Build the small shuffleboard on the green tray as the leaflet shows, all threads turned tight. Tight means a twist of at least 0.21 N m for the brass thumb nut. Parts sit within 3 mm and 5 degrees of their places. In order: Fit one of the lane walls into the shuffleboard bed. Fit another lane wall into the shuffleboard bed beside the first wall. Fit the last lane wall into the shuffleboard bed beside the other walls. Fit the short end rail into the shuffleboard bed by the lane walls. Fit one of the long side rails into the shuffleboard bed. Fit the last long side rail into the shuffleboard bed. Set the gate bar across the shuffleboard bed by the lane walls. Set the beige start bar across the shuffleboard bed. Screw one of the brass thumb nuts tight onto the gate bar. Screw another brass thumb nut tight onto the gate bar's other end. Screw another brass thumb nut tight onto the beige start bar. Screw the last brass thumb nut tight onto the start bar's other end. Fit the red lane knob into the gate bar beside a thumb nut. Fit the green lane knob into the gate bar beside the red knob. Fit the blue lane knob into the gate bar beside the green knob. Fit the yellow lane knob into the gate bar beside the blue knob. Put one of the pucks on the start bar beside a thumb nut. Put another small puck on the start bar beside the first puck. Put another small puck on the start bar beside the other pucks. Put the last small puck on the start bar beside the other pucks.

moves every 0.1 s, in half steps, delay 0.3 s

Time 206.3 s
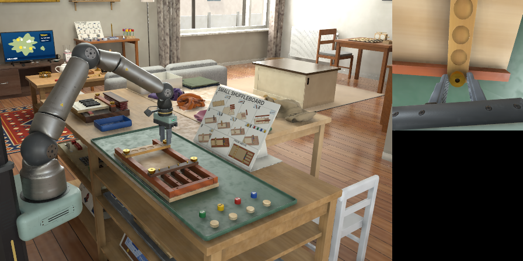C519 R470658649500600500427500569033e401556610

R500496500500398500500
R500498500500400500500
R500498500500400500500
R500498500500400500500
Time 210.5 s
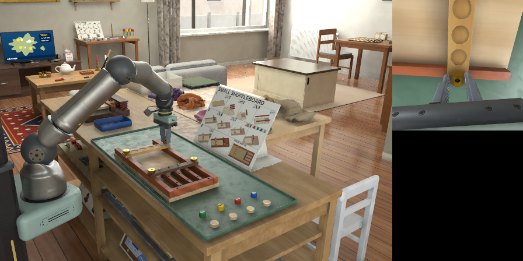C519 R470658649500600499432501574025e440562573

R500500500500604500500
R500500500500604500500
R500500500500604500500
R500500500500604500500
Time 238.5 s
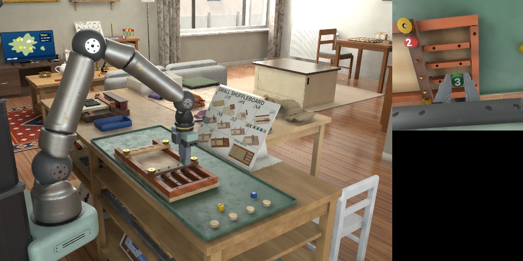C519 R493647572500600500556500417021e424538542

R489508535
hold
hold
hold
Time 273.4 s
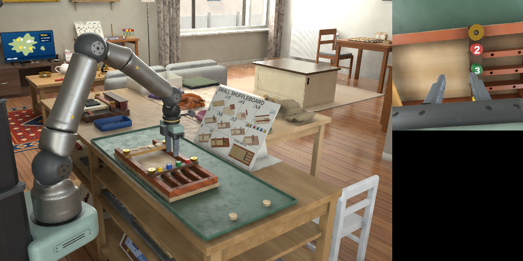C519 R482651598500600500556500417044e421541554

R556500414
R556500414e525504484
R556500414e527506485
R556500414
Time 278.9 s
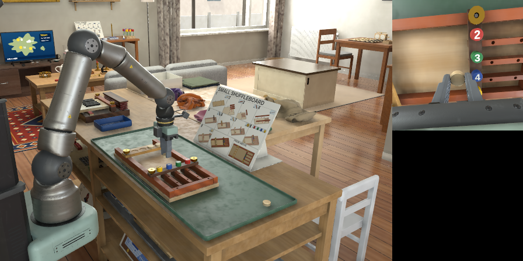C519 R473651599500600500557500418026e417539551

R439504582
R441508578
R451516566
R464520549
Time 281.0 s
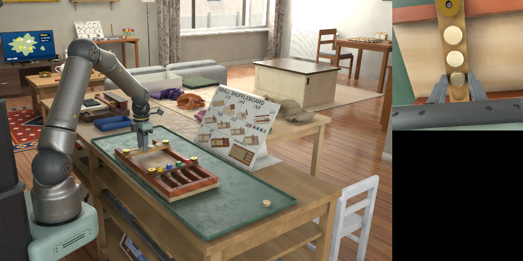C519 R446660633500600500556500417037e411547569

hold
R505470496
R513446488
R543456464
R573480444500500500507
R585492433
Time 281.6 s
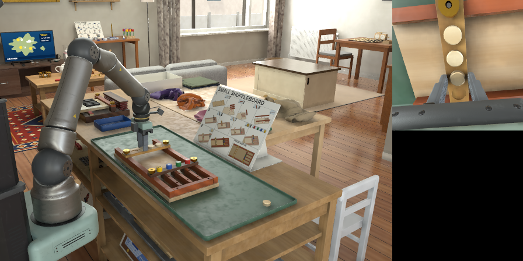C519 R447657633500600500556500417037e411546568

R583496431
R585498433
R585500433
R583502431e530504490
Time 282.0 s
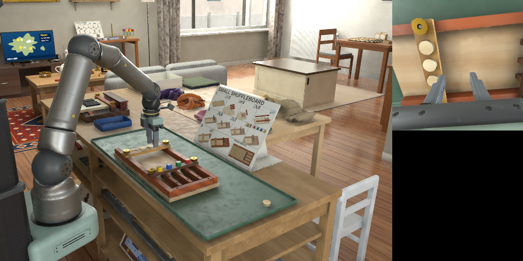C519 R461651622500600500556500417044e415543561

R583500431
R585500433
R585500433
R583500431
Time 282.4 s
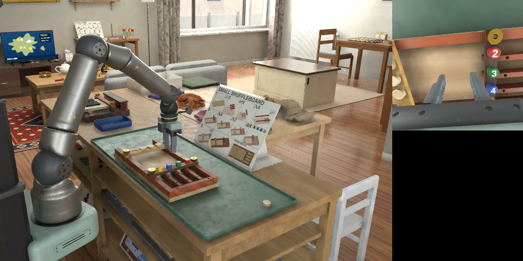C519 R480651607500600500556500417044e422543557

R583500431
R585502433
R583500434
R582500432
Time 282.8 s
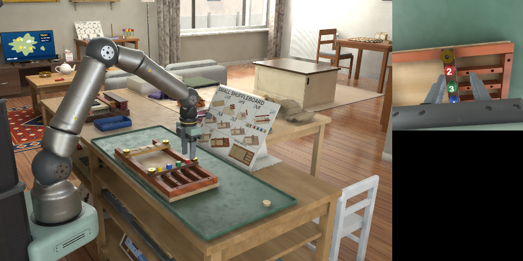C519 R499650592500600500556500417044e431545554

R583500431
R585500433
R585500433
R585500433
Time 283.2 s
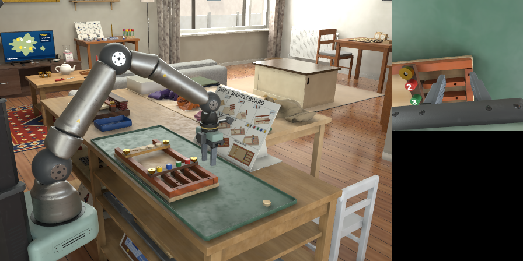C519 R518651577500600500556500417044e442550551

R583502431
R582504432
R583508434
R581520435
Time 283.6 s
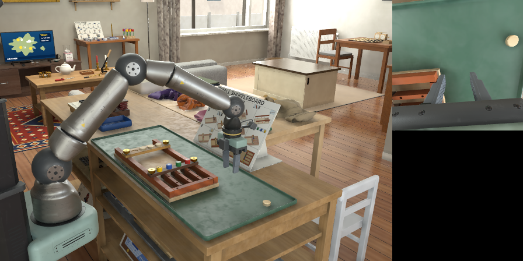C519 R537650562500600500556500417044e455558546

R575532440
R554544455
R531548475
R513532491
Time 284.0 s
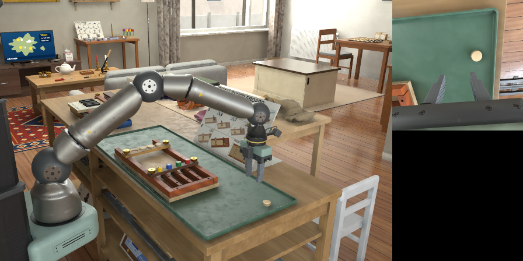C519 R556653547499600500556500417044e469570540

hold
hold
R501500502
hold
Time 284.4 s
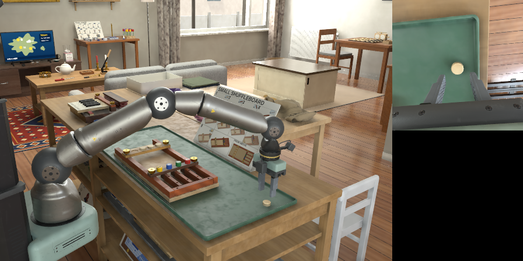C519 R564662541500600500556500417044e477581536

R500500500
R500504500
R501524502
R502544503
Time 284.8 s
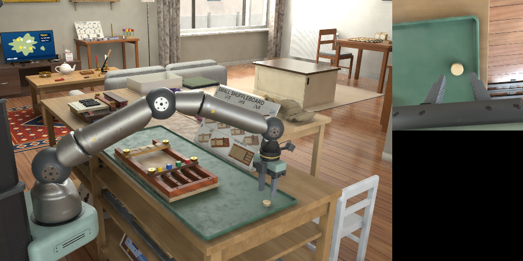C519 R564662541500600500556500417044e477581536

R502546503
R501534502
R500518500
R500504500
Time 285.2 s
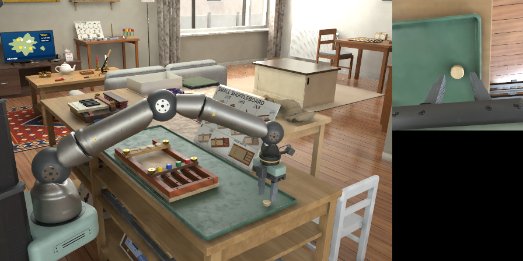C519 R564667541500600500556500417044e478583537

hold
R500498500500500500460
R500500500500500500460
R500500500500500500473
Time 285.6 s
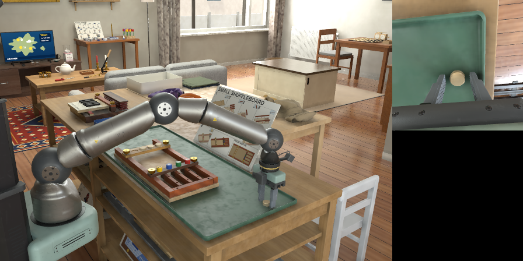C519 R565672541500600500556500417044e479585537

hold
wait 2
R497470502
R490438507
R473422520
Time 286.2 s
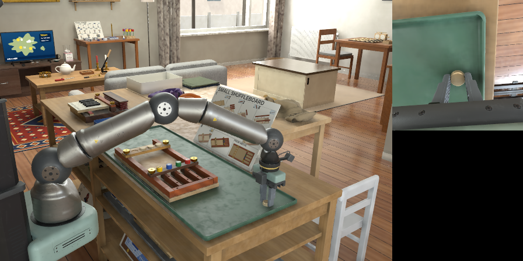C519 R565671541500600500556500417026e479585537

R454428532
R436442545e444430531
R423464554
R418482558
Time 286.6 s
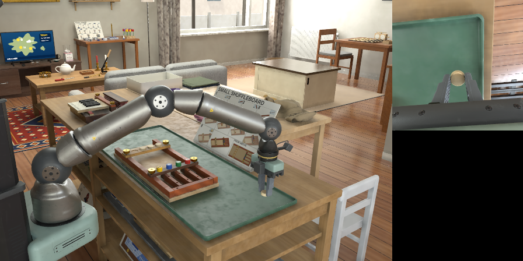C519 R562660543500600500556500417026e474577538

R417490559
R415496560
R415498560
R417500559
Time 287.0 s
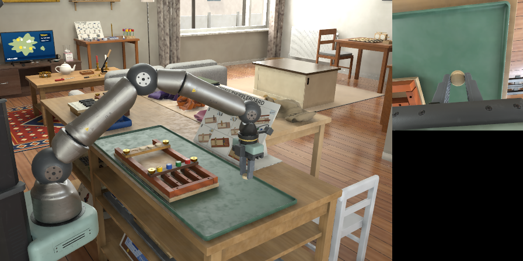C519 R545651554501600500556500417026e460562544

R417500559
R415500560
R415500560
R415500560
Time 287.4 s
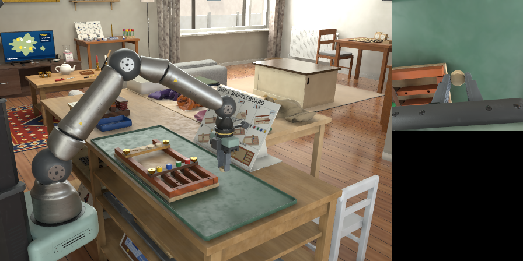C519 R526651568500600500556500417026e447552548

R418500560
R418500560
R417500559
R415500560
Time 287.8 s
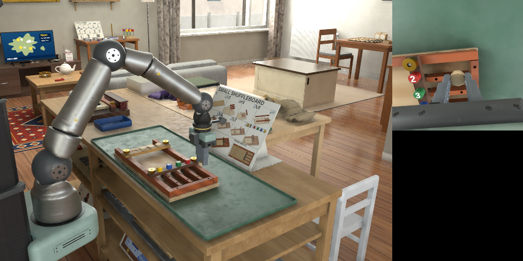C519 R507651581500600500556500417026e435546551

R415500560
R417500559
R417498559
R415500560
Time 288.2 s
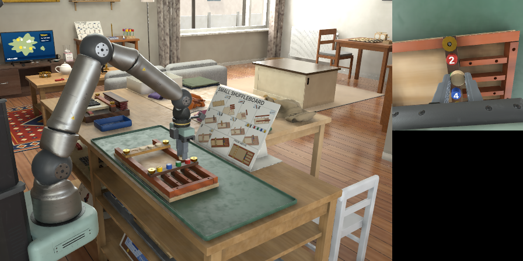C519 R488651594500600500556500417026e425542552

R417500559
R415500560
R415502560
R418504560
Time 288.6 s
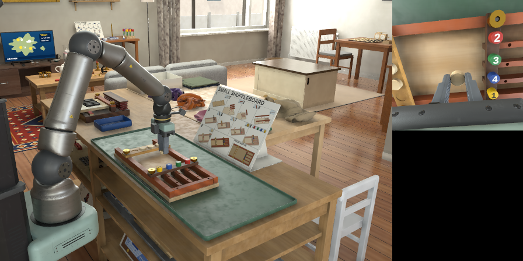C519 R469651607500600500556500417026e417540554

R423508557
R434516546
R450520534
R474512519
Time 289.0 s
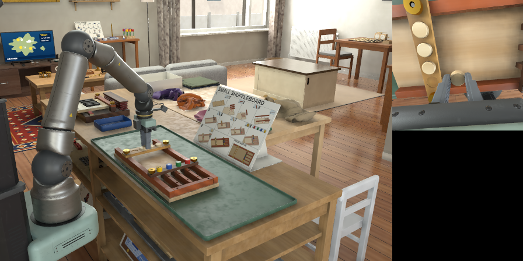C519 R450651620500600500556500417026e410540558

R492504506
hold
hold
R500512500500498500500
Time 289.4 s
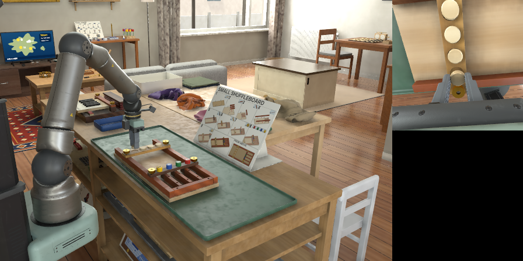C519 R439654628500600500556500417026e407542562

R500524500e496508515
R500524500
R500514500
R502506499
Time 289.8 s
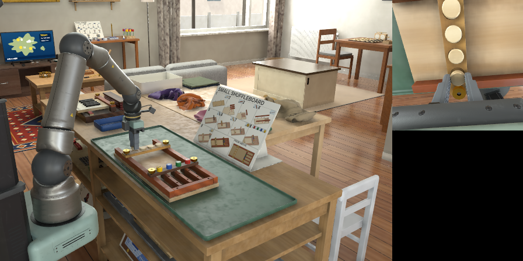C519 R439657628500600500556500417026e407543563

R500504500
hold
hold
R500504500500500500511
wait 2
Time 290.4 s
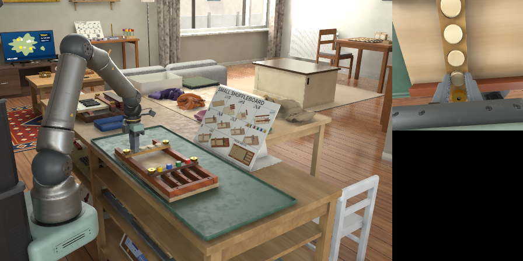C519 R439659628500600500557500418026e407544565

hold
hold
hold
R500474500
R499448498500500500540
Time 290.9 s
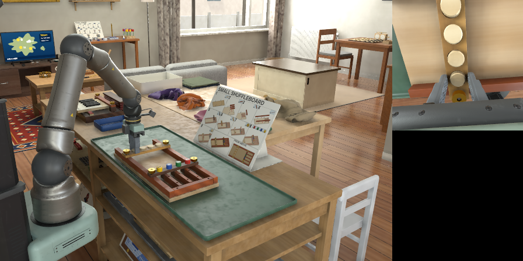C519 R439660628500600500557500417037e407544565

R495428496500500500540
R487420492500500500540
R477418485500500500534
R469422478
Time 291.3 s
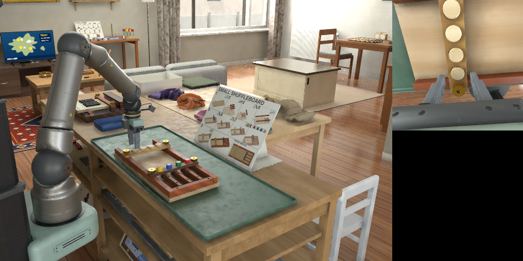C519 R438652627500600500556500417061e406542562

R461428474
R456434470
R461446474
R471460481
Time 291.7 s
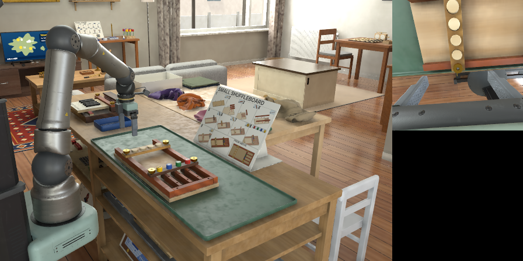C519 R433634624500600501556500417110e402536550

R486480491
hold
hold
hold
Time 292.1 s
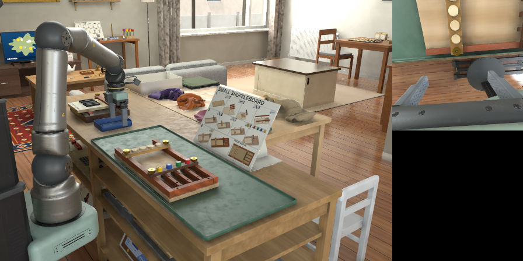C519 R425623618500600501557500418110e399532538

R500500500
hold
hold
hold
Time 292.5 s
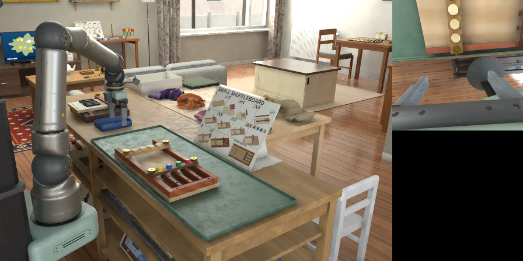C519 R425623618500600500556500417110e399532538

hold
hold
hold
hold
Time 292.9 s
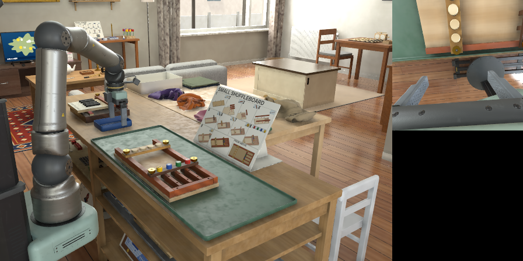C519 R425623618500600500556500417110e399532538

done
